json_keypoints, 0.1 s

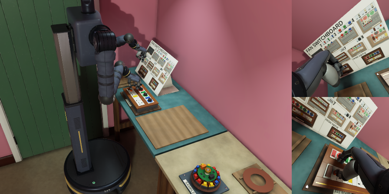R 330 28 875, 0 1 -100, 99 -16 -1, 25, tips 13 27 124, 24 66 125, 6 66 125, -10 40 66, -21 39 59. L 463 198 988, 0 0 -100, -99 -11 0, 0, tips 21 -44 80, 18 -46 124, 6 -44 75, -10 -40 66, -22 -39 60. Base. Camera -242 -1384 1853, 35 74 -57, 91 -41 3
{"right": {"points": [330.0, 26.7, 995.2, 307.6, 32.0, 875.3, 351.7, 24.9, 875.0], "thumb": [13.2, 26.6, 123.8], "index": [23.7, 66.3, 125.3], "middle": [6.1, 66.2, 125.4], "ring": [-9.8, 40.2, 66.0], "little": [-21.1, 38.7, 59.3]}, "left": {"points": [462.6, 198.2, 1108.1, 453.1, 196.7, 988.0, 473.0, 198.9, 988.1], "thumb": [21.1, -44.0, 80.5], "index": [17.9, -46.3, 124.0], "middle": [5.9, -43.6, 74.7], "ring": [-9.9, -40.0, 66.1], "little": [-22.4, -38.9, 59.8]}, "base": [0.0, 0.0, 0.000]}

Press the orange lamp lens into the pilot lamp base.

{"right": {"points": [329.1, 25.3, 986.1, 302.9, 29.8, 866.0, 356.3, 21.1, 866.2], "thumb": [17.2, 18.5, 125.8], "index": [23.7, 74.3, 125.3], "middle": [6.1, 74.2, 125.3], "ring": [-9.9, 40.2, 66.2], "little": [-20.8, 38.7, 59.3]}, "left": {"points": [464.9, 198.3, 1107.5, 455.2, 196.7, 987.5, 475.1, 199.0, 987.6], "thumb": [21.9, -45.2, 80.8], "index": [17.3, -48.4, 124.8], "middle": [5.9, -43.3, 74.6], "ring": [-10.1, -40.0, 65.7], "little": [-22.4, -39.0, 59.6]}}
